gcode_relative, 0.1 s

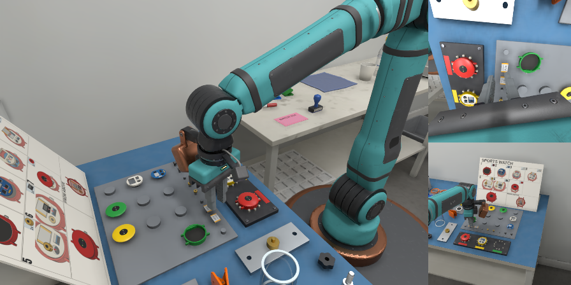R 578 82 857, 0 -1 -100, 87 49 -1, 22. Camera 707 527 1302, -23 -82 -53, -96 29 -3

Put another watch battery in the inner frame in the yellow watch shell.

G91 G1 X1.2 Y2.4 Z-3.2 A0.0 B0.0 C-2.8 S22.0
